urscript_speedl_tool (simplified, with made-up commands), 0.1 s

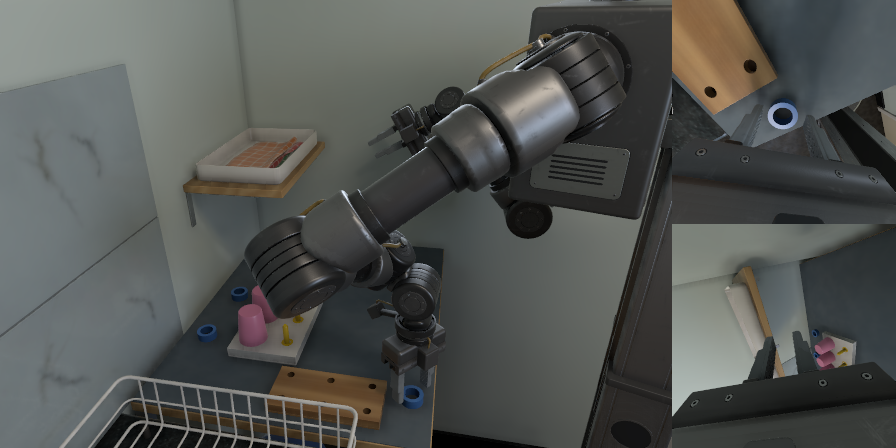R 89 358 1164, -84 50 20, 49 87 -11, 25. L 117 660 665, 0 100 -1, 82 1 57, 57. Base. Camera 1531, -1 44 90, 100 3 0

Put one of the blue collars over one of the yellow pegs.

right: speedl(in_tool([0.000, 0.000, 0.000, 0.00, 0.00, 0.00]), a=5)
right: rq_move(197)
left: speedl(in_tool([0.002, 0.001, 0.053, 0.00, 0.00, 0.00]), a=5)
left: rq_move(123)
set_base([0.000, 0.000, 0.00])
